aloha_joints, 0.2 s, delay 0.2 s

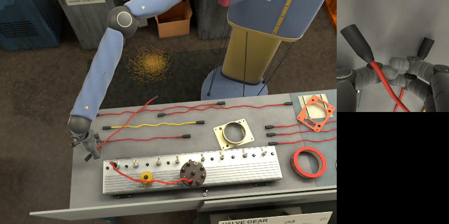R joints 91 37 -125 43 -64 29 -115, 961 -597 30, 0 6 -100, -80 -61 -3, 0, tips 0 -3 155, 15 3 157, -15 2 158. Torso joints 762. Base. Camera 1197 -87 1350, -38 -17 -91, -35 94 -3
[1.585, 0.639, -2.187, 0.742, -1.118, 0.500, -2.015, 0.00, 0.000, -0.003, 0.155, 0.015, 0.003, 0.157, -0.015, 0.002, 0.158, 0.762, 0.000, 0.000, 0.000]

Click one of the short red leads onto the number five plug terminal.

[1.587, 0.624, -2.220, 0.749, -1.104, 0.480, -2.383, 0.00, 0.000, 0.015, 0.142, 0.015, -0.010, 0.149, -0.015, -0.015, 0.147, 0.758, 0.000, 0.000, 0.000]
